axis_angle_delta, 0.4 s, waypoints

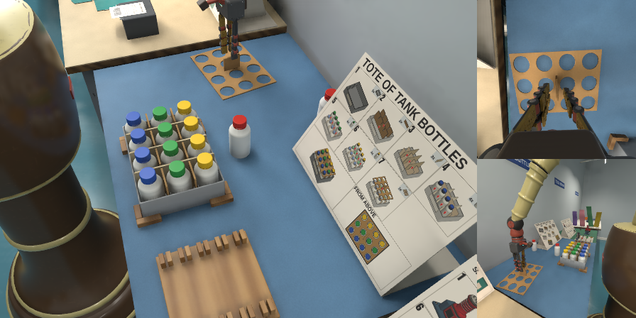R 660 165 73, 1 0 -100, 13 -99 0, 30. Base. Camera 322 -855 777, 22 63 -75, 94 -34 0

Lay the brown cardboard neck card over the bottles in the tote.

position: 0.1 0.0 -2.0; rotation: -0.42 -0.90 0.13 0.3; gripper: 0.0
base: 0.0 0.0 0.0
